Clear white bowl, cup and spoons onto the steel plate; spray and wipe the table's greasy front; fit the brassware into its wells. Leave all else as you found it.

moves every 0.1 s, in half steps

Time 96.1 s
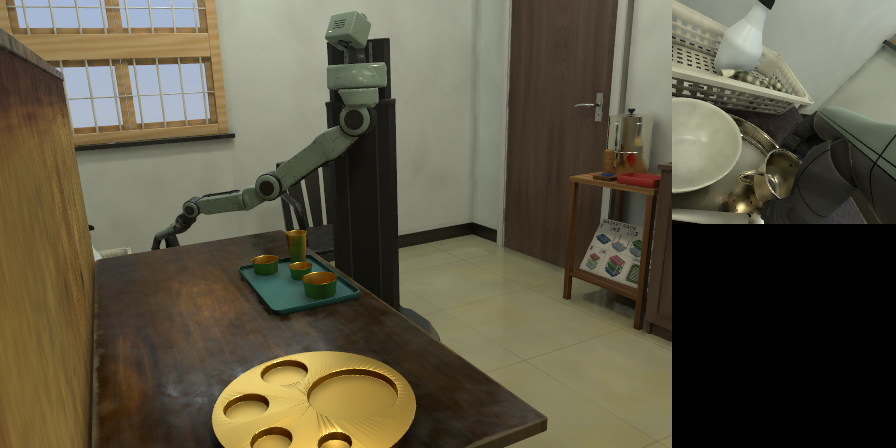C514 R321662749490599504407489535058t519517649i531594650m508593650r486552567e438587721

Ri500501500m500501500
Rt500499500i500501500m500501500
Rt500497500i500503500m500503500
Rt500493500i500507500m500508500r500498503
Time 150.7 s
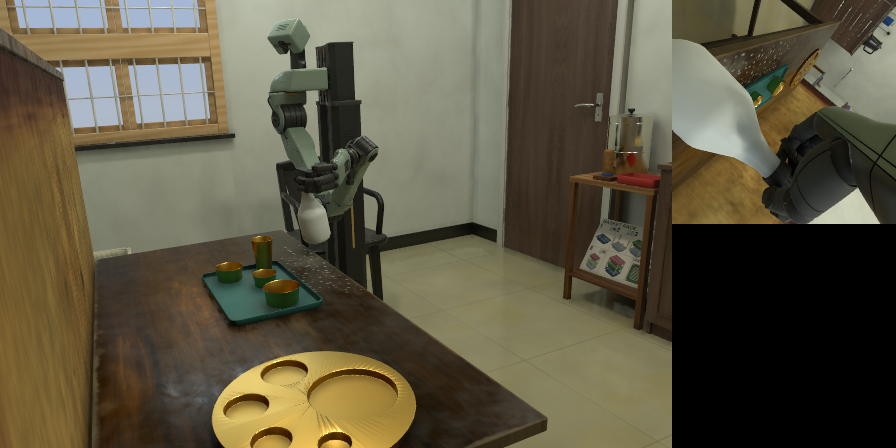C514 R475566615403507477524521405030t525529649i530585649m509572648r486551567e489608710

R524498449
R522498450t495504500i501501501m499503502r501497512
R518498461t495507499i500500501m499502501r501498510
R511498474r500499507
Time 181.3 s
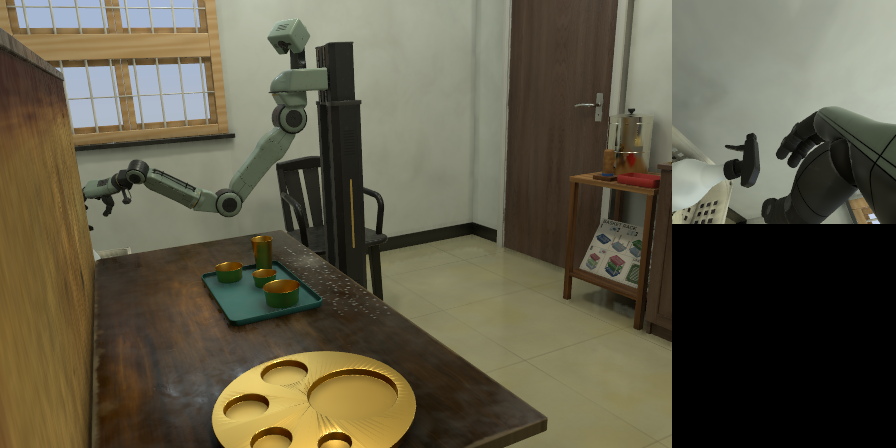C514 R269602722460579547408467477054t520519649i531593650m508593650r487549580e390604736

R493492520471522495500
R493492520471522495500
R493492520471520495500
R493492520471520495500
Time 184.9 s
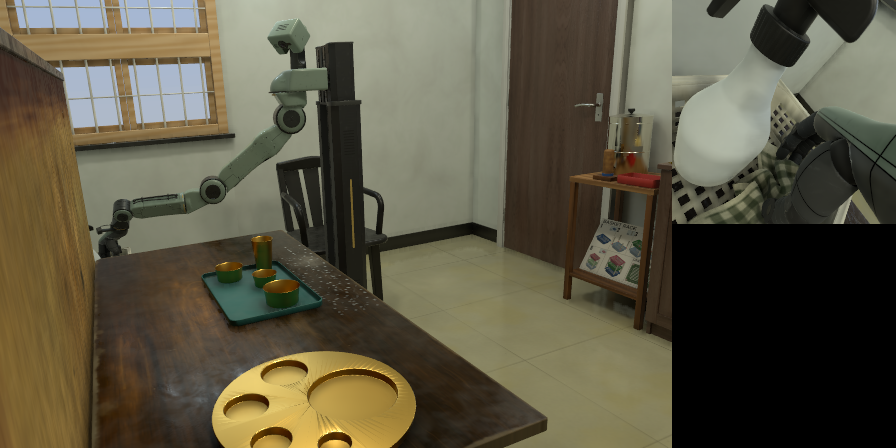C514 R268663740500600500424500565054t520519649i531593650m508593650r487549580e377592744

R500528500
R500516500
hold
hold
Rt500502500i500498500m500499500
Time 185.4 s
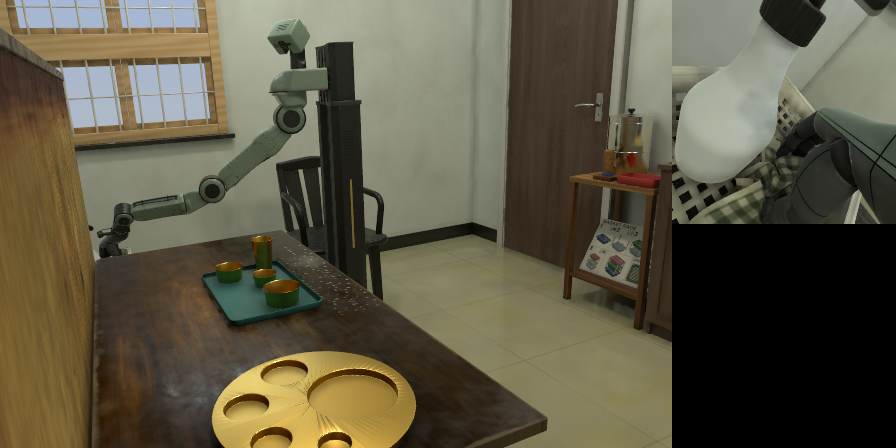C514 R268665740500600500424500565054t520519649i531593650m508593650r487549580e376591744

Rt500505500i500494500m500495500
hold
Rt499505500i500494500m500495500
Rt499504500i500494500m500495500
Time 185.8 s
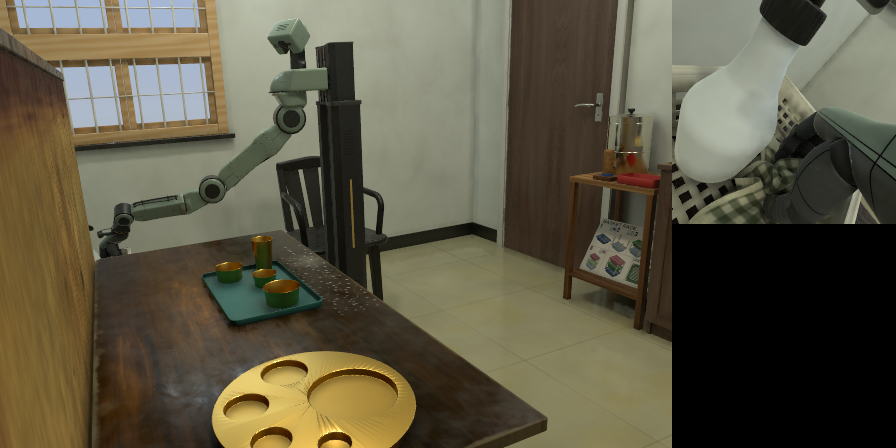C514 R268666740500600500424500565043t520524649i531586650m508587650r487549580e376592744

Rt500504500i500494500
Rt500504500i500494500m500495500
Rt500504500i500494500m500495500
Rt500504500i500494500
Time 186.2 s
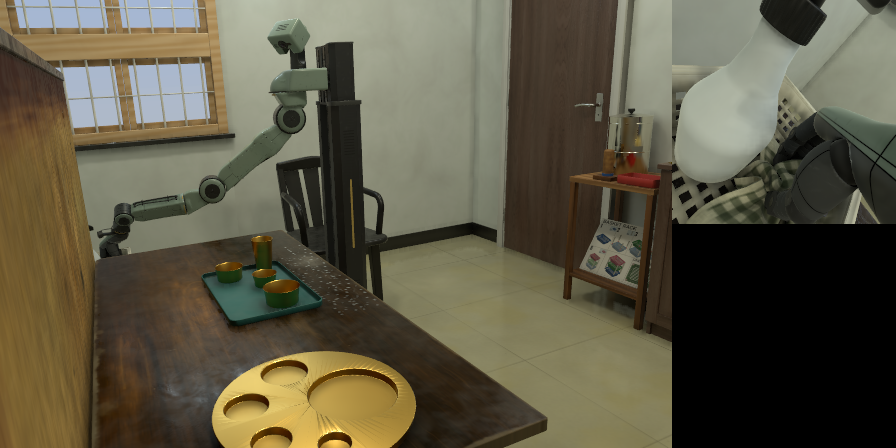C514 R268666740500600500424500565032t520529649i531578650m508581650r487549580e376592744

Rt500505500i500494500m500495500
Rt500505500i500493500m500495500
Rt500505500i500493500
Rt500505500i500493499m500495500
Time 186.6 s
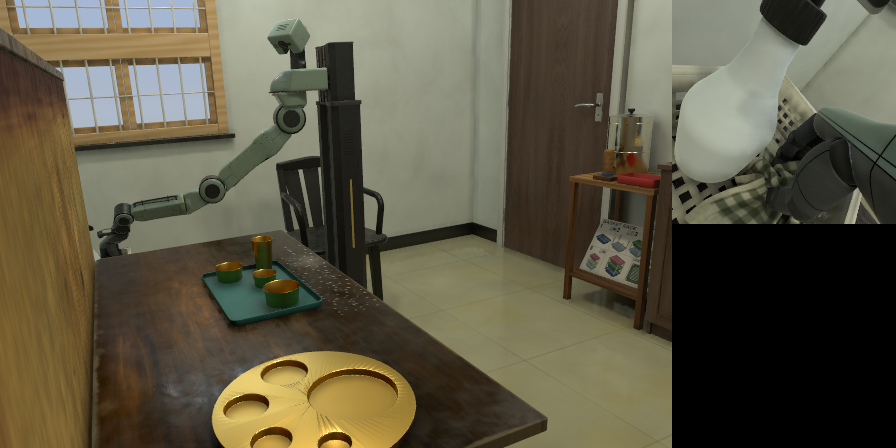C514 R268666740500600500424500565020t520534649i531570651m508576650r487549580e376592744

Rt500505500i500493499m500495500
Rt499505500i500494500m500495500
Rt499506500i500495500m500495500
Rt500506500i500494500m500495500
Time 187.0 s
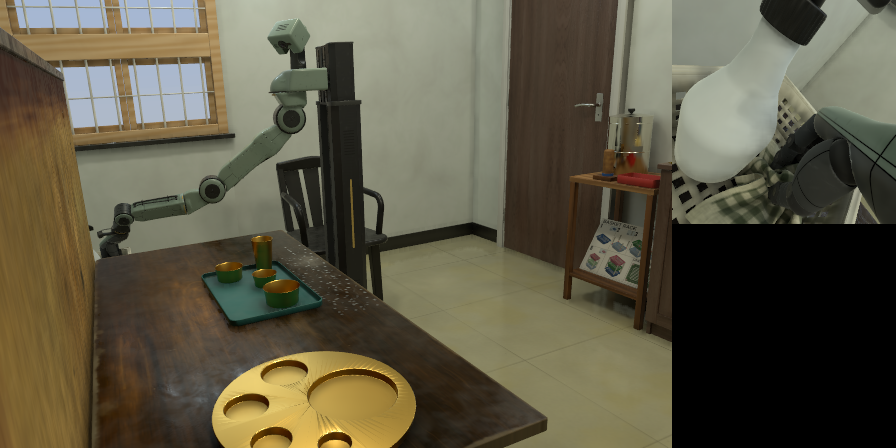C514 R268666740500600500424500565008t519540649i531564650m508570650r487549580e376592744

Rt500506500i500494499m500495500
Rt500507500m500495500
Rt500508499m500494500
Rt500504499m500494499
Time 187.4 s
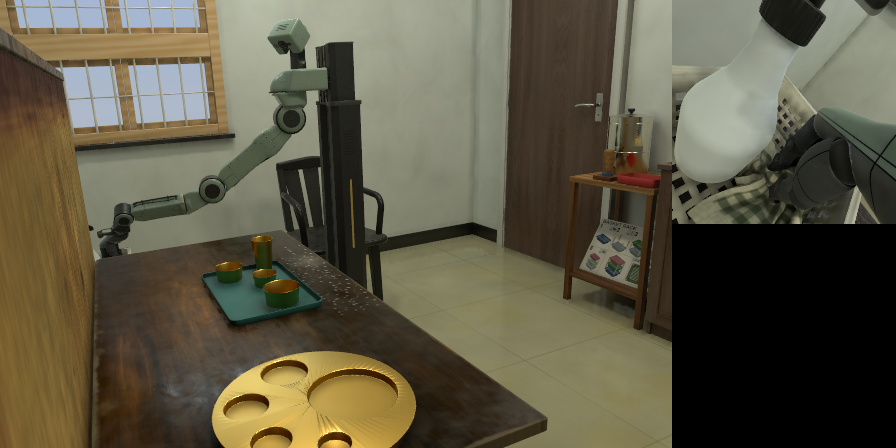C514 R268665740500600500424500565003t519542650i532562651m508565651r487549580e376592744

Ri499497499m500493499
Rt501507498m500497498
Rt502520494i497492497m500493496r500500498
Rt504533488i495486494m499488492r500500496
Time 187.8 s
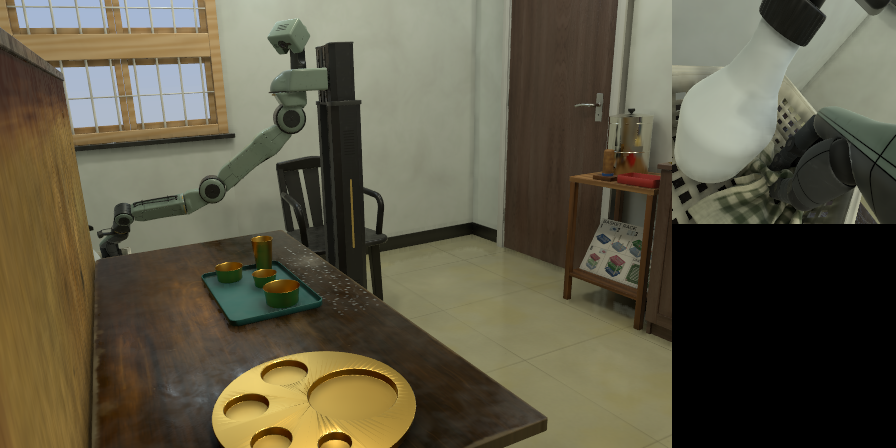C514 R268665740500600500424500565000t519543650i532561651m509563650r487549579e376592744

Rt505541482i494481491m498483490
Rt505539482r500500496
Rr500500497
Ri498479491r500500497
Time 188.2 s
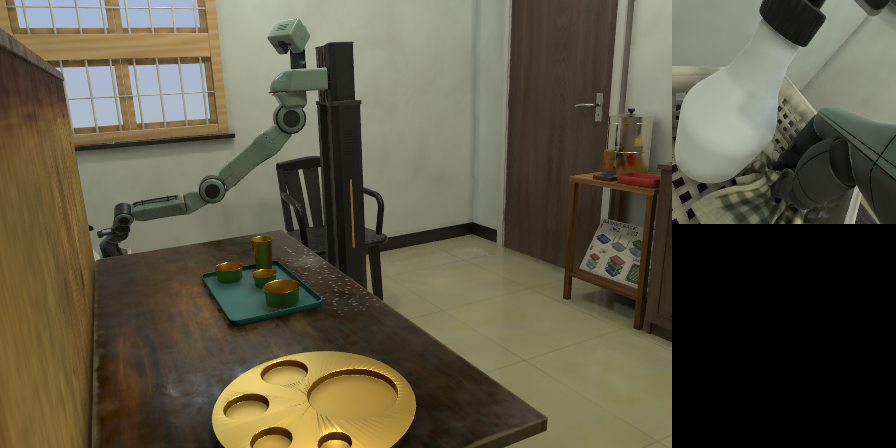C514 R268665740500600500424500565000t518544649i527563651m510563650r487549574e376592744

Rr500500497
R500500500r500501497
R500486500t505539482r500501497
R500470500i493482492r500501497
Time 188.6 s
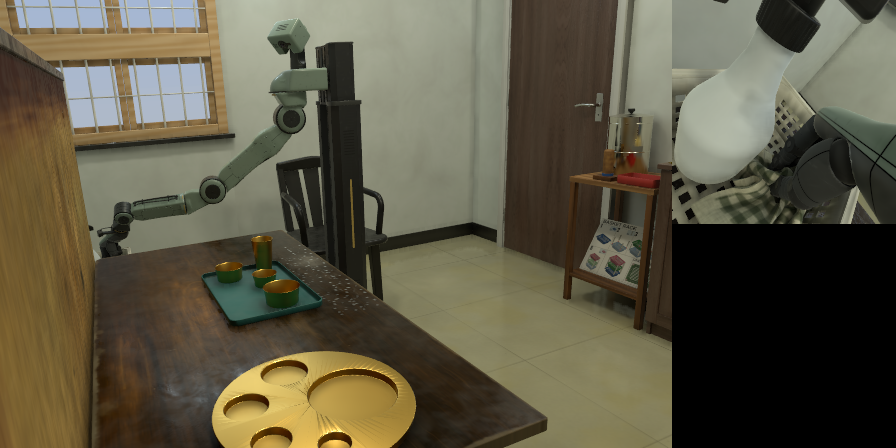C514 R268663740500600500424500565000t519545649i533560650m510563650r487550570e376592744

R500454500m496482490
R500440500r499501498
R500426500r499502499
R500416500i500478490
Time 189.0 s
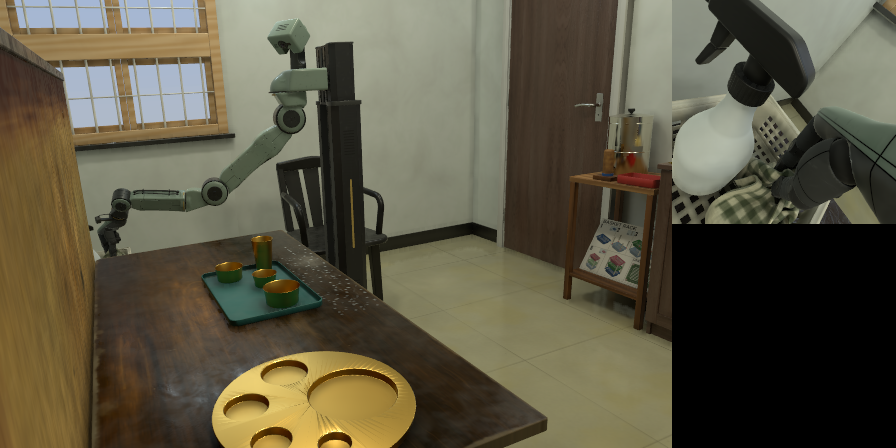C514 R268649740499600500424500565000t517545649i525562651m509563650r486551568e378594745

R498406501
R498398501
R500394500i497479491
R499394498
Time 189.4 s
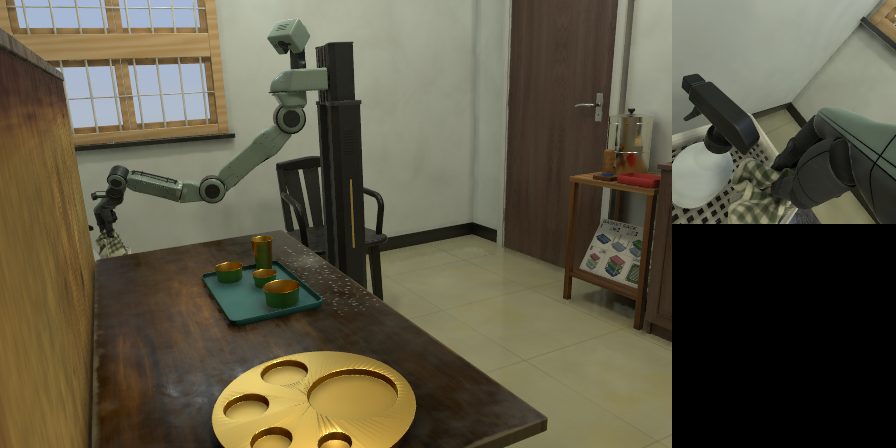C514 R268627740499600500424500565000t518545649i531560650m509563650r486552568e376592744

R499394498
R498394501i494483492
R498394501
R500394500i494483492
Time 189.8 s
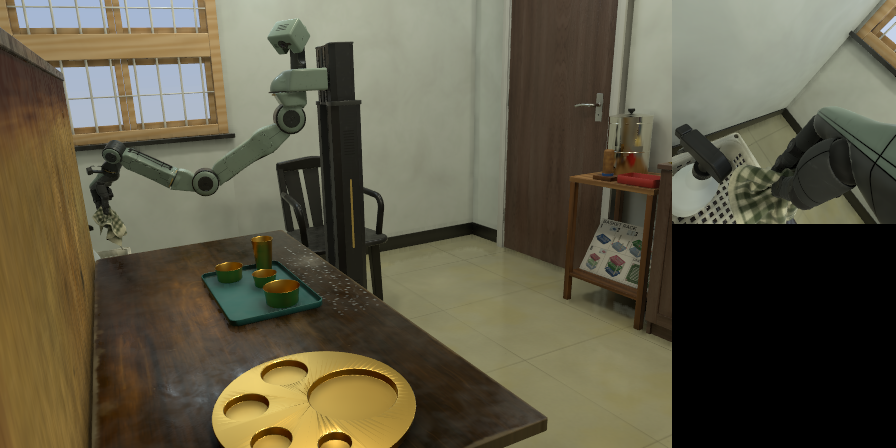C514 R268603740500600500424500565000t517545649i527561650m509563650r486552568e371584743

R500394500i497481491
R500398500
R498406501i494483492
R498420501i493485493
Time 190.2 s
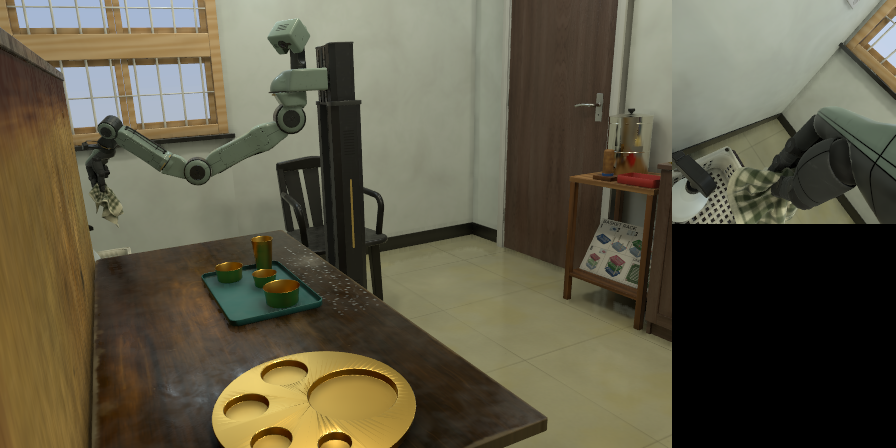C514 R268582740500600500424500565000t517545649i530559650m509563650r486552568e365573741

R500442500
R500464500i496482492
R499482498
hold
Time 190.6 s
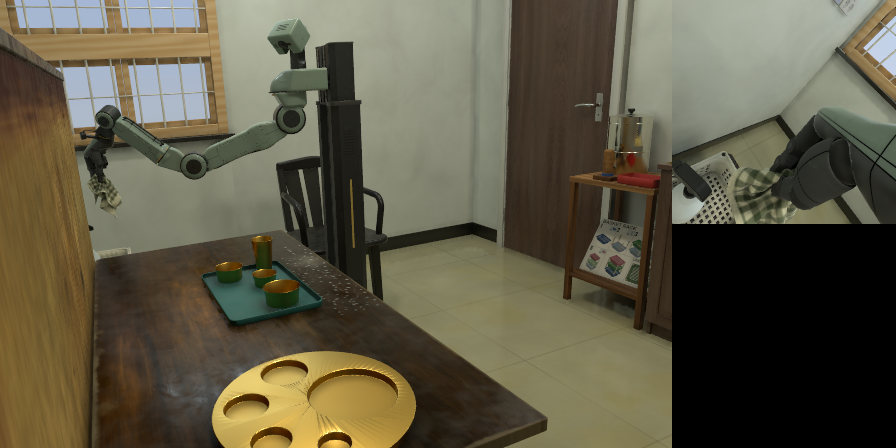C514 R268574740500600500424500565000t517545649i530559650m509563650r486552568e362567741

hold
hold
hold
hold
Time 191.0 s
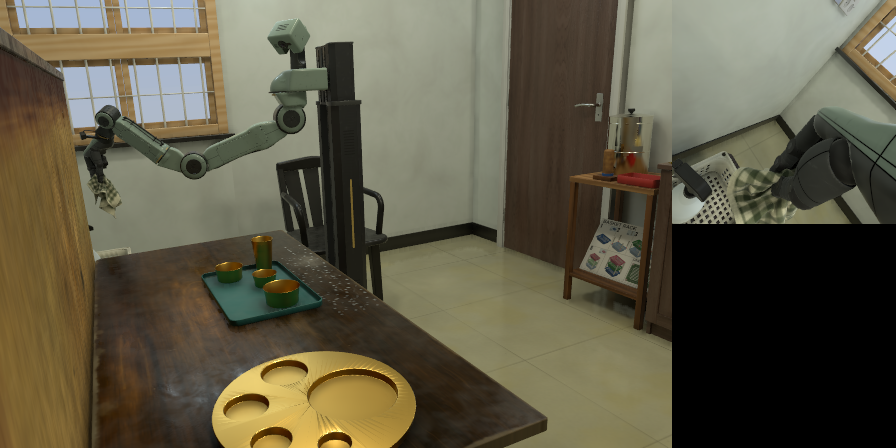C514 R268575740500600500424500565000t517545649i530559650m509563650r486552568e362567741

hold
hold
hold
hold
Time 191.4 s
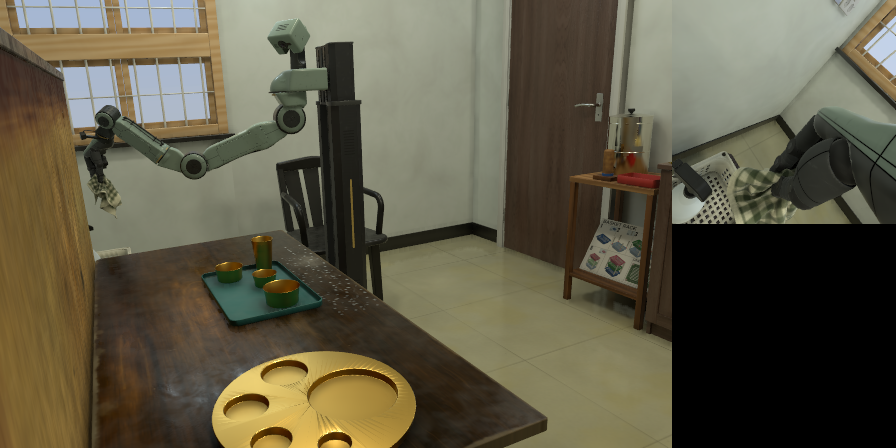C514 R268575740500600500424500565000t517545649i530559650m509563650r486552568e362567741

hold
B500500498
B499500493
B498500487
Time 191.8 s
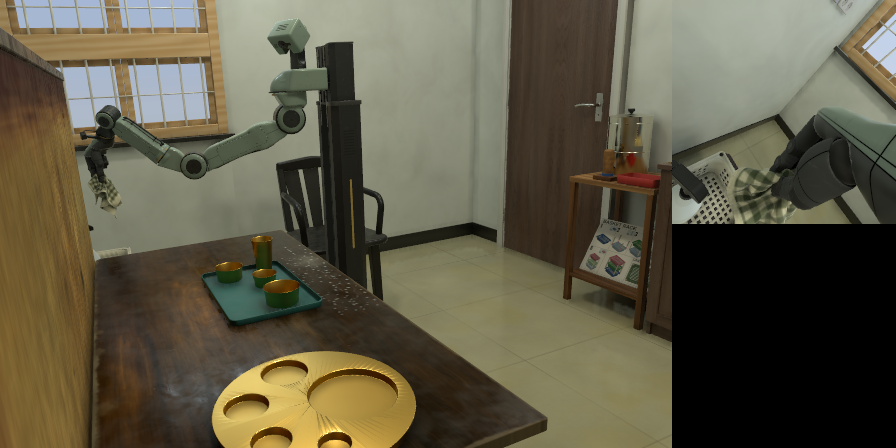C514 R268575743500600500425500566000t517545649i530559650m509563650r486552568e362567742

B497500480
B495500474
R500500503 B494500469
B494500464
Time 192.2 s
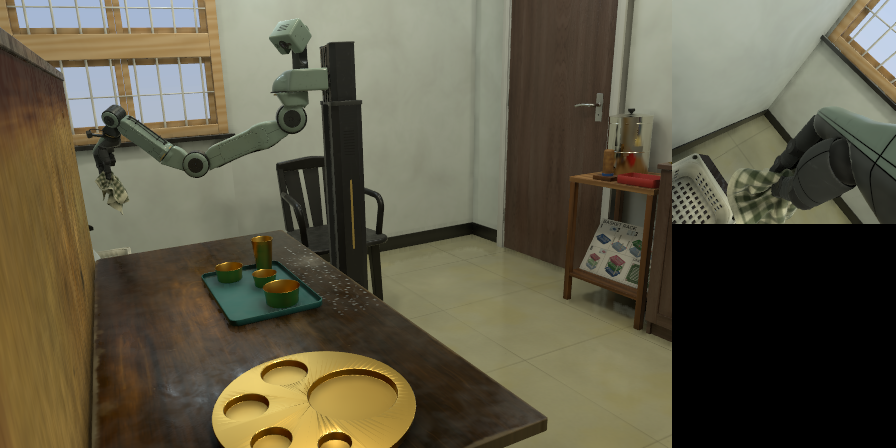C514 R268575761500600500430500572000t517545649i530559650m509563650r486552568e362567750

B493500459
R500500503 B492500454
B492500450
B491500446
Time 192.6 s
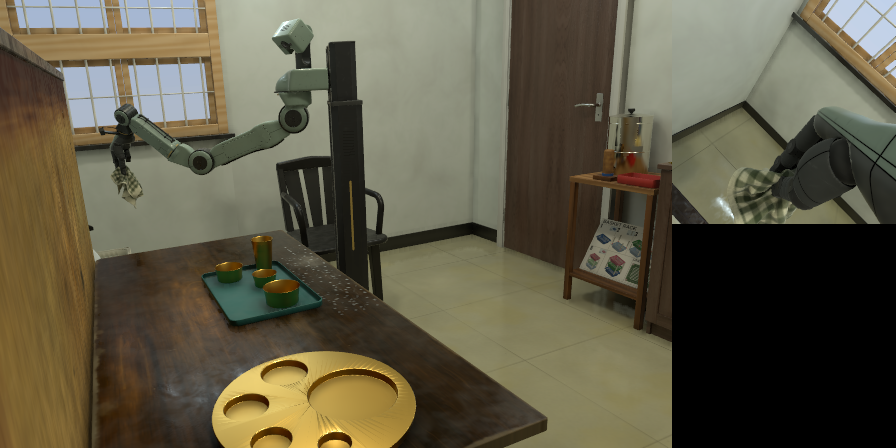C514 R273575792500600500441500581000t517545649i529558650m509563650r486552568e364567767

B490501442
B489501438
R502498501 B489501437
B489501435
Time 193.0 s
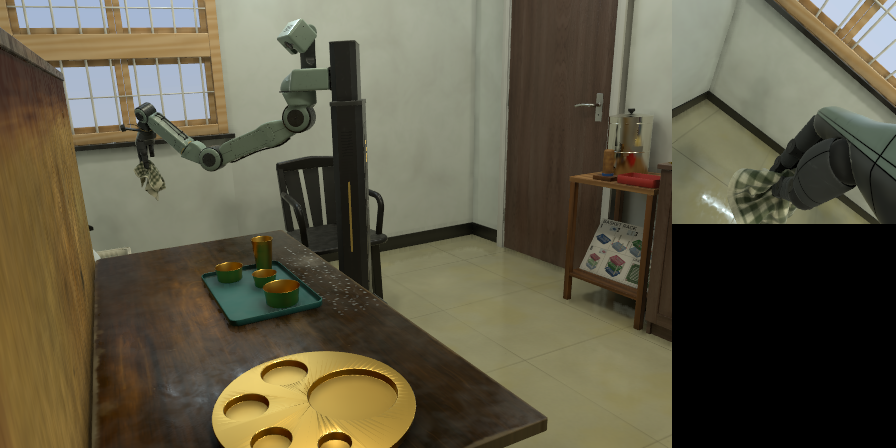C514 R285575830500600500458500591000t516545649i529558650m509564650r486552568e370567788

B488501432
B488501431
R502498501 B488501431
B488501431
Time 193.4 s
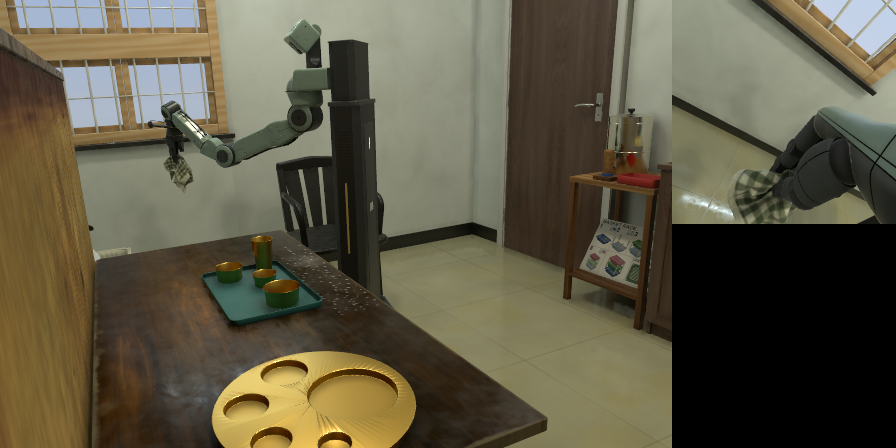C514 R307575869500600500477500597000t516545649i529558650m509564650r486552568e381567810

B488501431
B489501432
B489501434
B489501436
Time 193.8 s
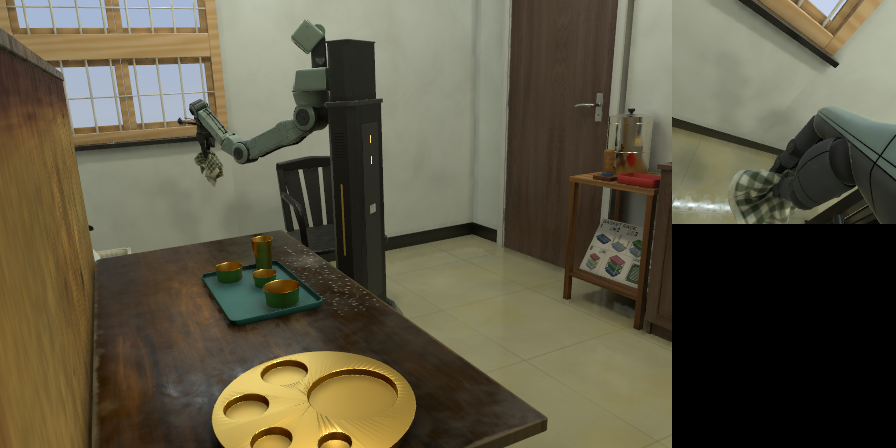C514 R336575902500600500498500600000t516545649i529558649m509564650r486552568e396567830

B489501438
B490501442
B490501445
B491501449
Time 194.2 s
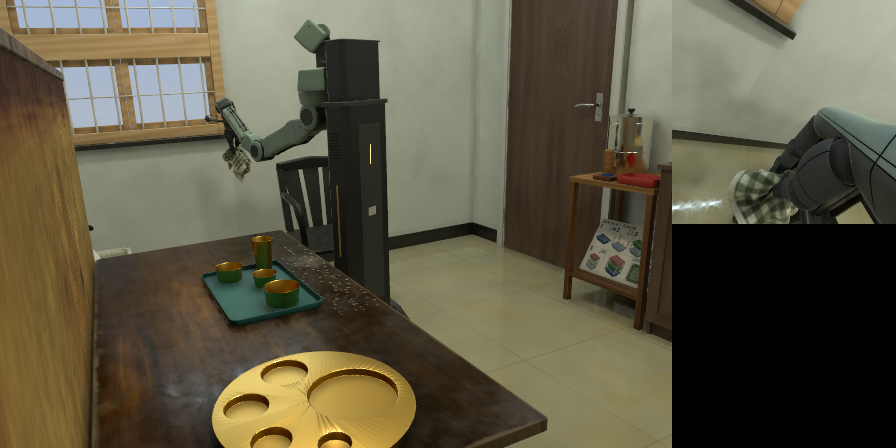C514 R366575925500600500516500599000t515545649i529558649m509564650r486552568e413567844

R500500498 B492501453
R498500498 B493500458
B493500463
B494500468
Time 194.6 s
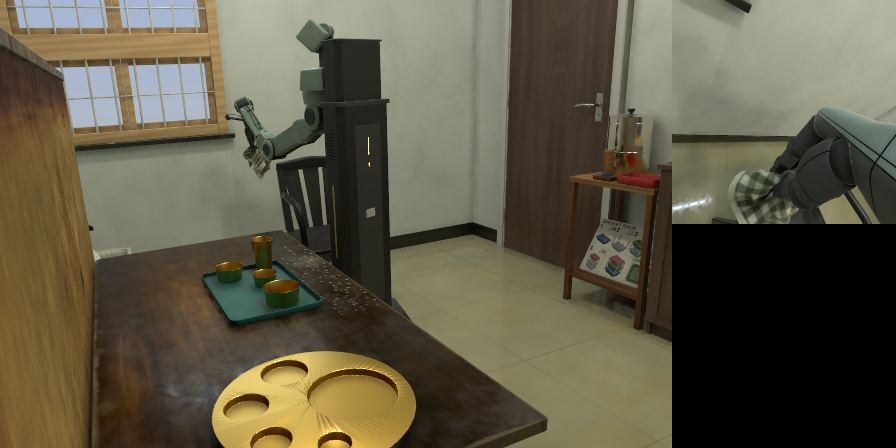C514 R390575938500600500528500596000t515545649i529557649m509564651r486552568e427567852

B495500473
B497500478
R498500499 B498500484
B498500490
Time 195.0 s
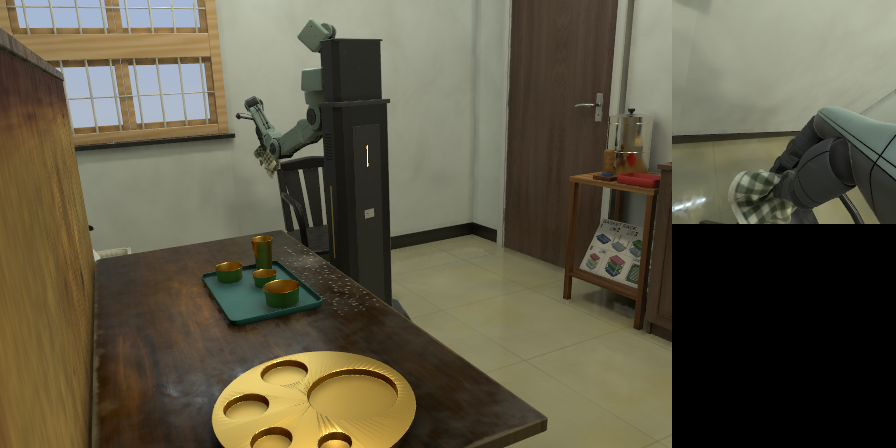C514 R401575943500600500534500594000t515545649i529557649m509565651r486552568e434567855

R498500499
B496500505
B490500515
B482500526
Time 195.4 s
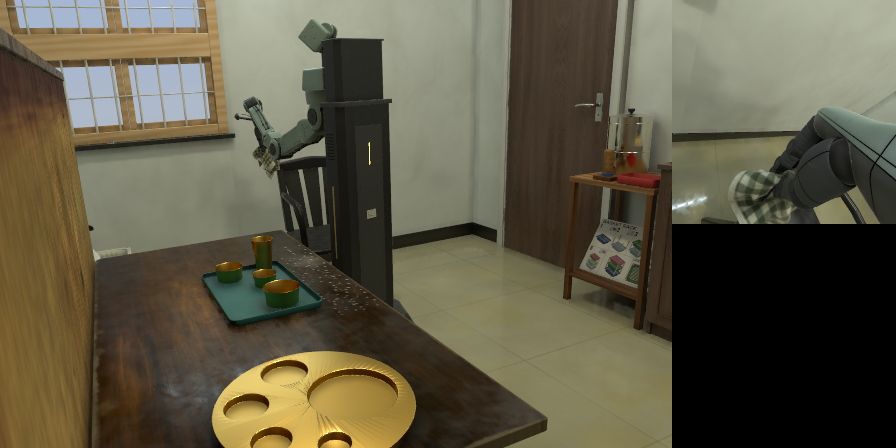C514 R398575939500600500532500595000t515545649i529557649m509565651r486552568e434567852

R498494494 B475499535
R498496494 B468499544
B463499550
B459498556
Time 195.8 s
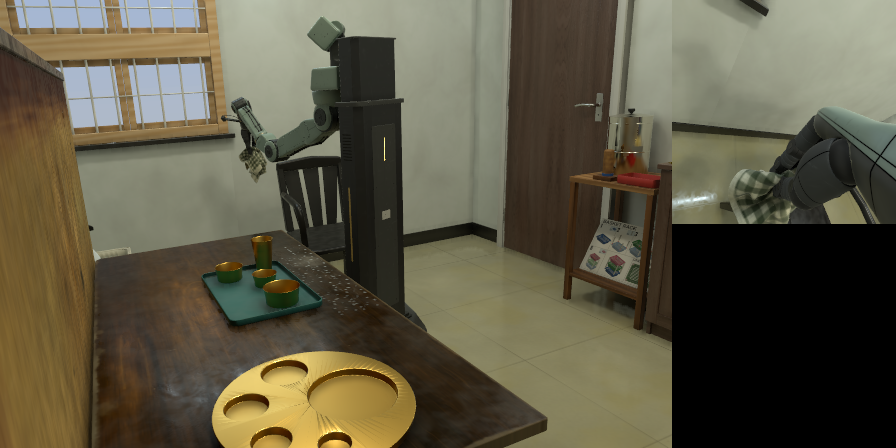C514 R384575911500600500518500598000t515545649i529558649m509564650r486552568e432567833

B457498561
R498498498 B455498561
R500500500 B455498560
B458498558
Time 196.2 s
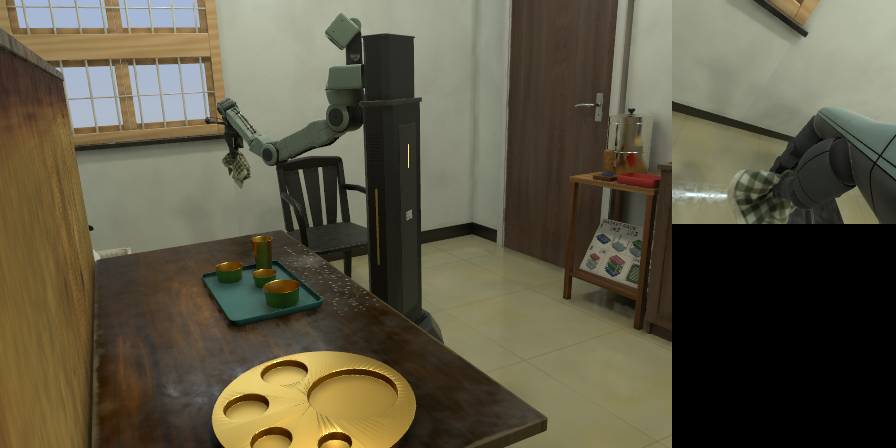C514 R371575871500600500499500600000t516545649i529558649m509564650r486552568e433567804

B461498554
B465498548
B471499539
R502500502 B478499529
